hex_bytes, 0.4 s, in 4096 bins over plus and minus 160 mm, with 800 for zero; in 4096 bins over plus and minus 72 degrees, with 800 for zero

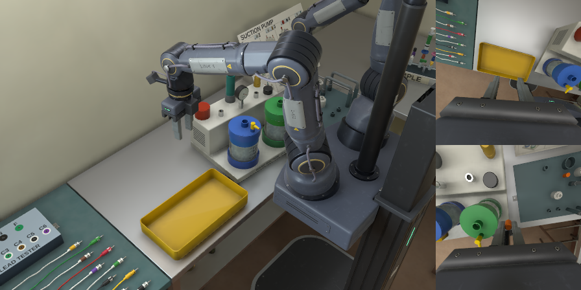R 277 892 1336, 0 100 1, 75 0 66, 15. L -95 797 957, 1 100 0, 56 0 83, 39. Base. Camera 1121, 0 66 75, 100 0 0

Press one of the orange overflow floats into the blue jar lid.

7D936A6E8800800800E0F8047FD803800800800A64800800800
